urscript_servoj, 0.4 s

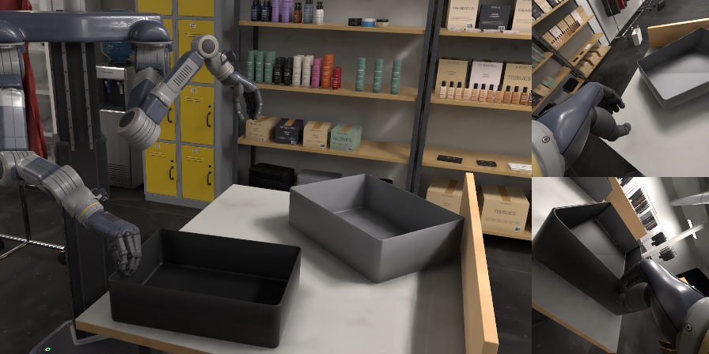R joints -3 39 -15 56 34 -45 -49, 675 -19 76, 36 4 -93, 60 76 26, 0, tips 15 40 124, 21 52 125, 2 53 126, -13 55 122, -27 59 109. L joints -21 62 53 128 -76 -97 8, 327 429 312, 21 2 -98, 9 -100 0, 31, tips 15 -24 125, 21 -70 125, 4 -70 125, -12 -70 122, -28 -73 109. Torso joints 690. Camera 1714 -223 654, -84 43 -33, 45 89 3
servoj([-0.0498, 0.6820, -0.2686, 0.9792, 0.6011, -0.7825, -0.8575]) # right
rq_move(255) # right
set_thumb([0.015, 0.040, 0.124]) # right
set_index([0.021, 0.052, 0.125]) # right
set_middle([0.002, 0.053, 0.126]) # right
set_ring([-0.013, 0.055, 0.122]) # right
set_little([-0.027, 0.059, 0.109]) # right
servoj([-0.3693, 1.0881, 0.9279, 2.2354, -1.3290, -1.6944, 0.1414]) # left
rq_move(172) # left
set_thumb([0.015, -0.024, 0.125]) # left
set_index([0.021, -0.070, 0.125]) # left
set_middle([0.004, -0.070, 0.125]) # left
set_ring([-0.012, -0.070, 0.122]) # left
set_little([-0.028, -0.073, 0.109]) # left
set_torso([0.690])

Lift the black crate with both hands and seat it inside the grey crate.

servoj([-0.0131, 0.4482, -0.2558, 1.3198, 0.3961, -0.8447, -0.6622]) # right
set_thumb([0.022, 0.081, 0.099]) # right
set_index([0.019, 0.031, 0.114]) # right
set_middle([0.005, 0.038, 0.117]) # right
set_ring([-0.012, 0.048, 0.119]) # right
set_little([-0.027, 0.056, 0.108]) # right
servoj([-0.3699, 1.0876, 0.9284, 2.2362, -1.3284, -1.6943, 0.1414]) # left
set_little([-0.027, -0.073, 0.109]) # left
